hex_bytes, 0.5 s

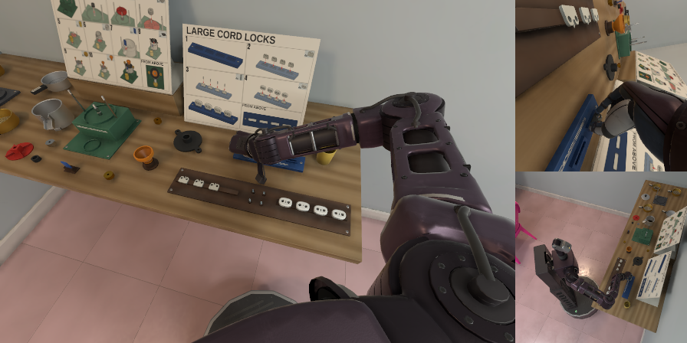R -39 519 449, 16 81 56, -95 -3 31, 11, tips 12 22 105, 13 55 105, 6 37 60, -8 34 53, -18 33 48. Base. Head -22 54. Camera 550, 0 81 58, 100 0 0

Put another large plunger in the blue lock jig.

8038017EC800800800C1E8027F38007FF80E8008008008008007FF80C8007FD80E800800800800800
